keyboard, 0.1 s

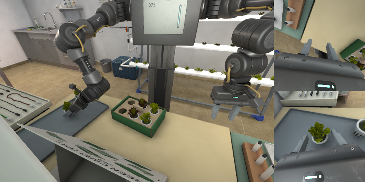R -406 481 556, -81 59 4, 4 -1 100, 78. L 308 364 356, 1 100 0, -99 1 17, 50. Base. Camera 533, -2 55 83, 100 4 0

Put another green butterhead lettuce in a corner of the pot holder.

R> r1 i1 q2 l2
